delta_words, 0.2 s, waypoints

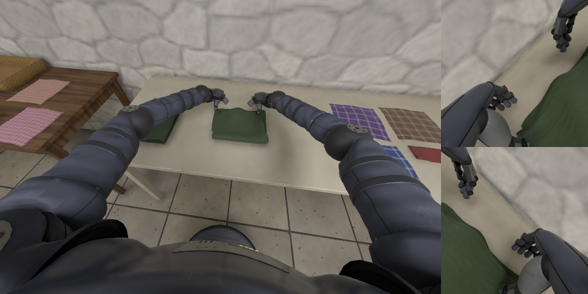R 195 548 650, -4 97 24, -15 -24 96, 64, tips 15 7 125, 21 87 126, 4 87 125, -12 87 122, -27 89 109. L -5 548 677, 10 97 23, -40 25 -88, 64, tips 15 -7 124, 21 -86 126, 4 -87 125, -13 -87 122, -28 -89 109. Base. Head 8 55. Camera 1394, 0 82 57, 100 0 0

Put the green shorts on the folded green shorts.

R right 1 up 3 away 8 tipaway 3 cw 1 open 1t500500500i500500500m500500500r500500500l500500500 L right 1 up 2 away 8 tipaway 2 ccw 1 tipright 1 open 1t500500500i500500500m500500500r500500500l500499500 B500500500 E499500
